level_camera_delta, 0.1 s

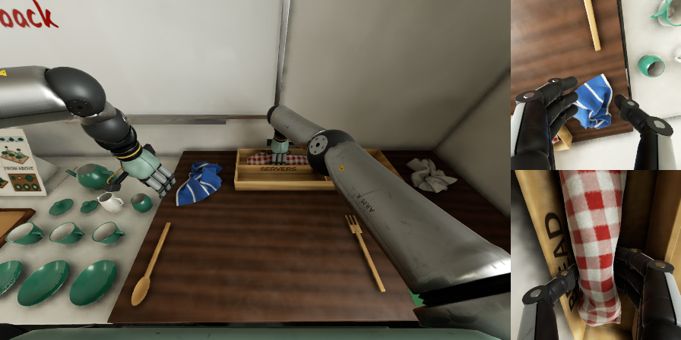R 109 574 635, -1 98 19, 1 19 -98, 41, tips 0 -29 145, 23 30 146, 0 30 146, -23 29 146. L -309 421 336, 0 100 9, -94 -3 34, 49, tips 0 34 145, 23 -33 146, 0 -33 146, -23 -33 146. Base. Head 0 46. Camera 614, 0 72 69, 100 0 0

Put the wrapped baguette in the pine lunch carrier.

R500500498500500500485t500511497i500495499m500494499r500494499 L500500500500500500501t500500500i500500500m500500500r500500500
